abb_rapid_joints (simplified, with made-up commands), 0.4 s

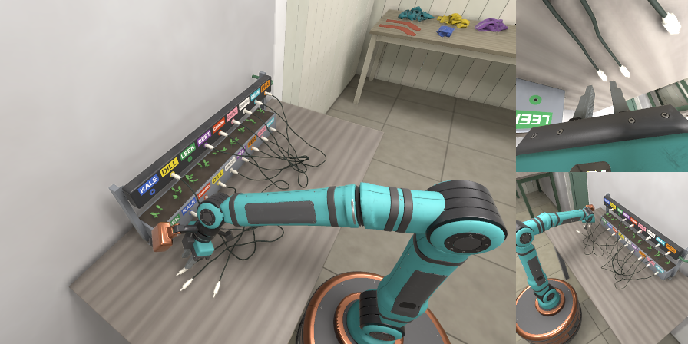R joints -34 -1 112 29 46 -56, 561 429 55, 15 53 -84, -96 27 0, 29. Camera 128 497 833, 53 -45 -72, -66 -75 -2
MoveAbsJ [-34.1,-1.0,112.0,28.9,46.4,-56.2], v10, fine, tool0;
g_MoveTo 28.5;

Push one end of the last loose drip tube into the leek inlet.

MoveAbsJ [-33.5,-0.6,115.4,39.0,40.5,-65.5], v150, fine, tool0;
